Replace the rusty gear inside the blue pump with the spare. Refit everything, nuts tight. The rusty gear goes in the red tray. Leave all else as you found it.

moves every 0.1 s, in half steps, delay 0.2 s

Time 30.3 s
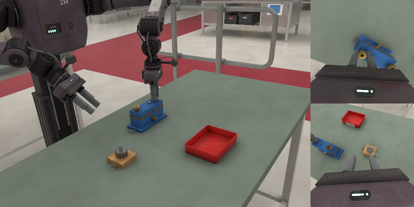C525 R442597451570571488484500401039e320543439 L489617513500600500493500400025e499523581

L497498503500392500500
Re506500499 L497498503500392500500e499500494
L497498503500392500500e499494494
L497498503500392500500
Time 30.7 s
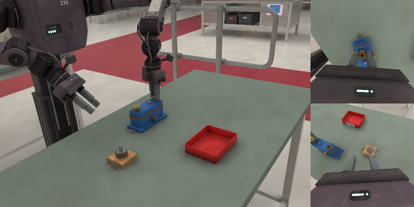C525 R442597451570571488484500401039e320543439 L489617513500600500569500427025e499522581

Re504502498 L497498503500392500500e499502494
L497498503500392500500e499494494
Re503510501 L497498503500392500500
L499498503500392500512
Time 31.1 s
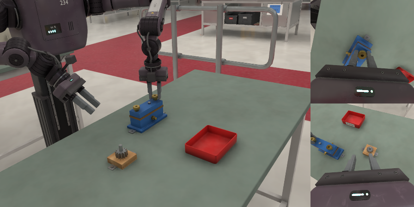C525 R442597451570571488484500401039e320543439 L489617513500600500599500510025e499522581

L499498503500392500500
L499498503500398500500e501512493
L499498503500436500500
hold
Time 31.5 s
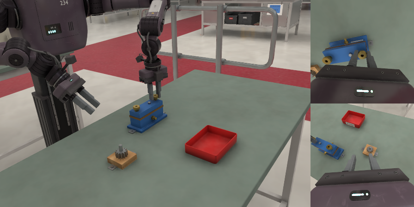C525 R442597451570571488484500401039e320544439 L489617513500600500569500573027e499525582

hold
L498500501500500500500
hold
hold
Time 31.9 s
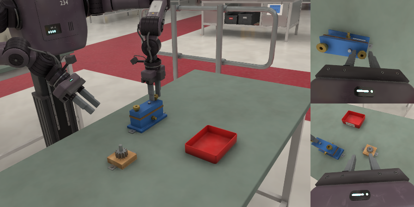C525 R442597451570571488484500401039e320544439 L489617513500600500554500584037e499525582

hold
L499498503500546500500
L499498503500592500500e500474491
L498498501500608500500e499462487
Re501500497 L498498501500608500500
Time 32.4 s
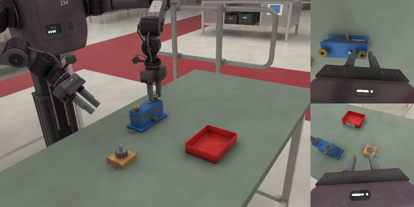C525 R442597451570571488484500401039e320544439 L489617513500600500579500561037e499523581

L499498503500608500500
L499498503500606500500
L499500503500608500500
L499498503500608500500
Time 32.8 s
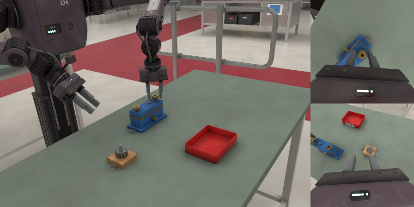C525 R442597451570571488484500401039e320543439 L489617513500600500597500475037e498518580

L498498501500608500500
L498500501500608500500
L499498503500608500500
L499498503500608500500e496478491
